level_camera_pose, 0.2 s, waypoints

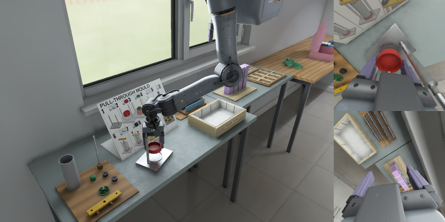R 291 393 1515, 0 100 0, -36 0 93, 94. L -75 723 908, 1 100 0, 99 -1 11, 68. Base. Camera 799, -1 51 86, 100 2 0
R573598629500600500464500593094 L481681477501600500599499511068 B500500500

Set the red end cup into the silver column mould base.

L482684477500600500599500511062
